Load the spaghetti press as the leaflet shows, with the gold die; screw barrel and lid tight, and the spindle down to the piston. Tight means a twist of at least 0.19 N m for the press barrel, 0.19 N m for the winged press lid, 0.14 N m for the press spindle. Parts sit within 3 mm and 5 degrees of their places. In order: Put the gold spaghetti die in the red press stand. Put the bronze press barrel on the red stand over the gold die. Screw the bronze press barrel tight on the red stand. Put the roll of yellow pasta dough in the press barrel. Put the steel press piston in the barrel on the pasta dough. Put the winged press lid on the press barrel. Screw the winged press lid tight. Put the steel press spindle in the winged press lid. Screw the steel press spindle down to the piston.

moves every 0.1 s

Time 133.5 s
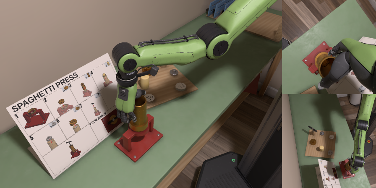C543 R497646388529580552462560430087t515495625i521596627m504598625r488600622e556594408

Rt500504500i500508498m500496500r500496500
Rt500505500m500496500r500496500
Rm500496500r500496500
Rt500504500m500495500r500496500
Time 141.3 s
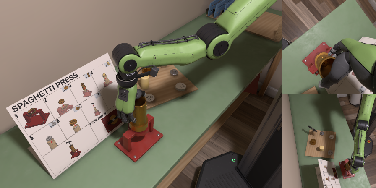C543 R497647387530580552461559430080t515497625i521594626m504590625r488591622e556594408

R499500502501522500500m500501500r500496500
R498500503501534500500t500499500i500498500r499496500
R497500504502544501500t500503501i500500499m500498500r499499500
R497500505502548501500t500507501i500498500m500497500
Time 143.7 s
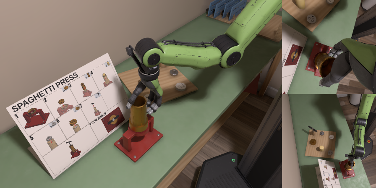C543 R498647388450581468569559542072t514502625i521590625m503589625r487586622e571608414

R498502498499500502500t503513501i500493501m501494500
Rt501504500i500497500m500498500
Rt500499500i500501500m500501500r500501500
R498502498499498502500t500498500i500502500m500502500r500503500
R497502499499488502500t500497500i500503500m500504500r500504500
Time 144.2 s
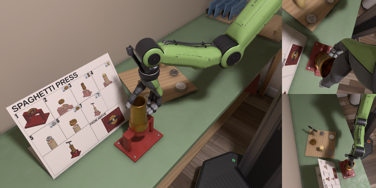C543 R498647388450580468568560542077t514500625i521593625m503591625r487587622e571608414

R497501500500475501500t500496500i500503500m500504500r500505500
R497500501502462501500t501492499i500506500m501511500r500511500
R496500501502453501500t501495500r500511500
R496500501502448500500i500505500m501505500r500509500
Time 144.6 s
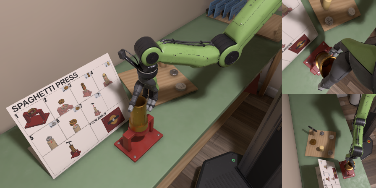C543 R497647388467581451544559568090t514494624i521598625m503599625r487596622e570608417

R496500501503446500500
R495500500502445499500
R496500500502446498500
R496499499502446498500t500499500
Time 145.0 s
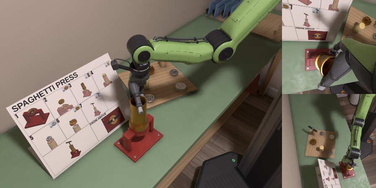C543 R497647388518583447474556578094t515493625i521602625m504602625r487602622e565604418

R496500498501446498500
R497500496500445498500
R498500496500445498500
R499500496500445498500
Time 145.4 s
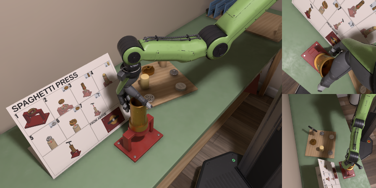C543 R497647388553582479426558535095t514492624i521602625m504602625r487602622e559599415

R500500495499445498500
R501500495499445498500
R501499495499445498500
R502499495498446498500
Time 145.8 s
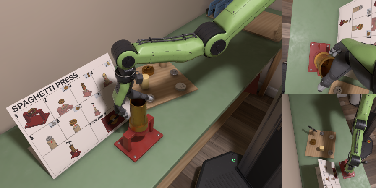C543 R497647388555580525426560470095t515492624i521602625m504602625r487602622e555594411

R503500496498449499500
R503500497498459500500
R503500498499471500500
R501500499500485500500
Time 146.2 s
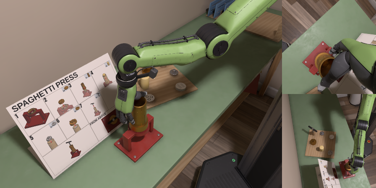C543 R497647387531580551459559431095t515492624i521602625m504602625r487602622e556594408

R500500500
R500500500500500500500
hold
Rt500504500i500495500m500495500r500497500
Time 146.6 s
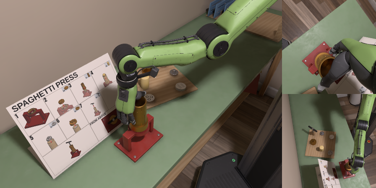C543 R497647388529580552461559429095t515492624i521602625m504602625r487602622e556594408

Rm500494500r500496500
Ri500495500m500494500
Rt501499500i501496500m500494500r500496500
Ri500495500m500494500r500496500
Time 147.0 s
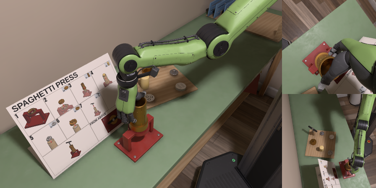C543 R497647388529580552461559429086t515493624i521594625m504593625r487597622e556594408

Ri500495500m500495501
Ri500500499m500495500r500496500
Ri500501500m500495500r500496500
R501499501500502500500t500504501i500497501m500499500r500492500
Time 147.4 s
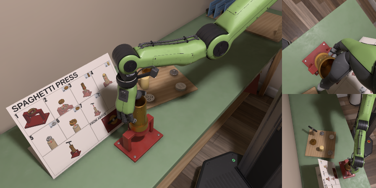C543 R497647387529580552461559430084t515492624i521593625m504590625r487592622e556594408

R500500501501511500500t500509502i500494501m500499500
R499500502501522500500
R498500503501534500500t500506501m500498500r500498500
R497500505502544501500m500497500
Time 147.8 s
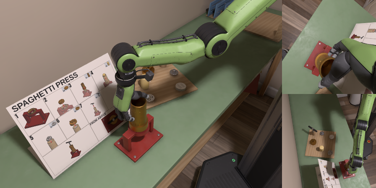C543 R497647387547580538437560451078t515498625i521591626m504590625r487586622e555594409

R498500506502548501500
R499500506502549501500
R500501506501550502500t501503501i499495500
R501501505501550502500
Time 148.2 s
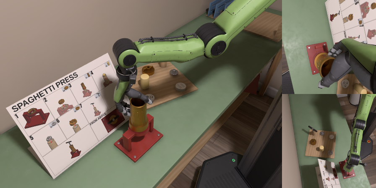C543 R497647388559581498419559508078t515498625i521591625m504590625r487586622e557596413

R501500505501550502500t501505501
R502500505501549502500
R503500504500549502500t501506501
R503501503500549502500t501507501i500495501m500497500
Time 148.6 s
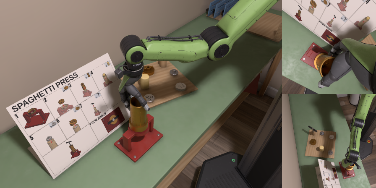C543 R497647388539583460444556561076t515499626i521590625m504589625r487586622e561601417

R503501502499549502500t501508501i500494501
R504501501499549502500t501509501m500496500
R504501500498548501500t501510501i499493500
R504501499498548501500t502511501m500496500
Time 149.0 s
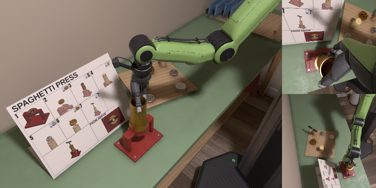C543 R497647388500582443497557582074t515499626i521589626m504589625r487586622e567606418

R504501498497548501500t502512501i499492500m500495500
R504501496497548500500t502514501i500492500r500499500
R504501495497548500500t502516501i500491500m500494499
R503501494497546500500t502517501i500490500
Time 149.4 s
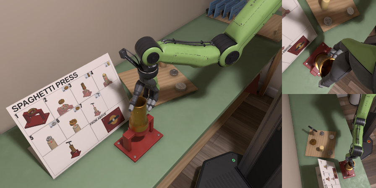C543 R498647389461581455551559562074t515500625i521588626m503589625r487585622e571608417

R501501494497536500500t502518501m501493500
R500501494498525500500
R500501495498513501500
hold
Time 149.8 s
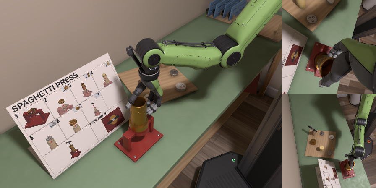C543 R498647389450581468569559542073t515500625i521589626m504589625r487585622e571608415

hold
R498502496499500501500t502513501i500492500m500494500
Rt501504501i500497500m500498500
Rt500499500i500501500m500501500r500501500
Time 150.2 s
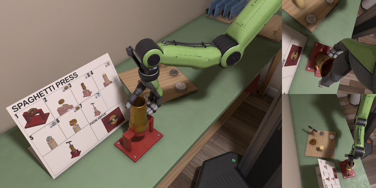C543 R498647389450581469569559542074t515500625i521589626m504589625r487585622e571608414

R498501497499497502500t500498500i500502500m500502500r500503500
R498501497499488502500t500498500i500503500m500504500r500504500
R497501499500476502500t499497500i500504500m500504500r500505500
R496500501501462501500t499493499i500507501m500511500r500513500
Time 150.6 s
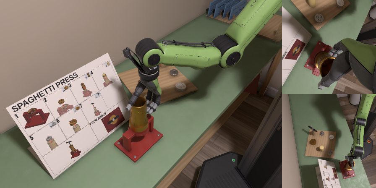C543 R498648388458580457556560558084t515495625i521595625m504594625r487590622e571608415

R495500501502452501500t500494499i500506501r500513500
R495500502502448500500t501498499i500506499m500506500
R495499502503447500500i500502499m500501500
R496499500502446499500t500501500i500501499m500499500
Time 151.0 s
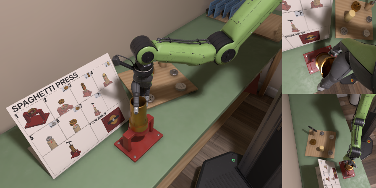C543 R497648388500582443498557582093t515492624i521598626m504602625r487602622e568607418

R496500499502446499500
R496500499502446498500
R497500498501446497500
R497500496500445498500
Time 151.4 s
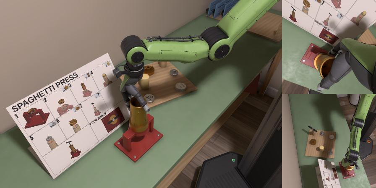C543 R497648388539583459446556562091t515492624i521597627m504601625r487602622e562602417

R498500495500445498500
R499499495500445498500
R500500495499446498500
R501500495499445498500
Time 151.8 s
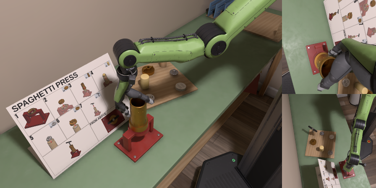C543 R497648388559580508420559494091t515493624i521597627m504601625r487602622e557597413

R501500496499445498500
R502500496498446499500
R503500496498449499500
R503499497499459499500
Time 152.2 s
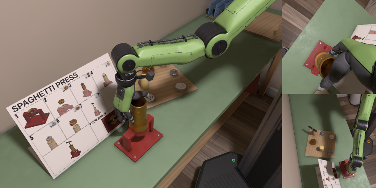C543 R497648388539580546449560439091t515493624i521597627m504601625r487602622e556594409

R502499498499472500500
R501500499499485500500
R501500500500495500500
R500500500
